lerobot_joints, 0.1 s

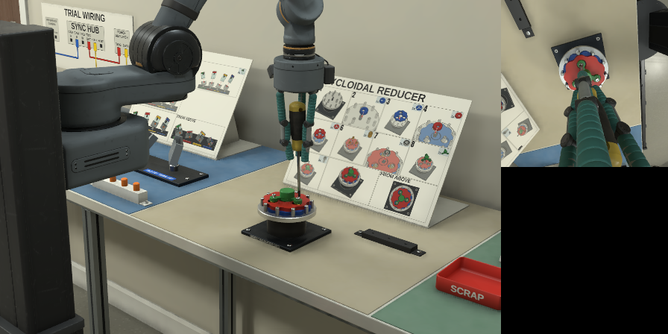R joints 20 -4 23 128 -10 33 39, 486 -134 188, 1 -1 -100, -88 -47 0, 26. Torso joints 892. Base. Camera -650 -1079 655, 69 65 -32, 69 -72 1
{"j1.pos": 19.6, "j2.pos": -3.9, "j3.pos": 22.7, "j4.pos": 128.3, "j5.pos": -9.8, "j6.pos": 33.0, "j7.pos": 39.0, "grip.pos": 20, "t1.pos": 891.6, "forward.pos": 0.0, "left.pos": 0.0, "turn_left.pos": 0.0}

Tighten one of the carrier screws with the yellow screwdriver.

{"j1.pos": 24.3, "j2.pos": -10.5, "j3.pos": 22.8, "j4.pos": 128.1, "j5.pos": -9.0, "j6.pos": 33.4, "j7.pos": 10.5, "grip.pos": 0, "t1.pos": 891.6, "forward.pos": 0.0, "left.pos": 0.0, "turn_left.pos": 0.0}
